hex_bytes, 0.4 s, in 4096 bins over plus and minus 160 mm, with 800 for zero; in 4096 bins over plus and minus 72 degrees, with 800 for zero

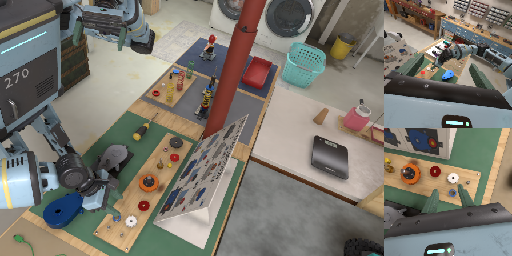R -109 788 394, 52 85 2, 4 0 -100, 46. L -203 404 686, 3 29 -96, -100 0 -3, 110. Base. Camera 884, 12 71 69, 99 -16 0

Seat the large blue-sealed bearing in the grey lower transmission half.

7B181292480280C800955800800800800800800000800800800
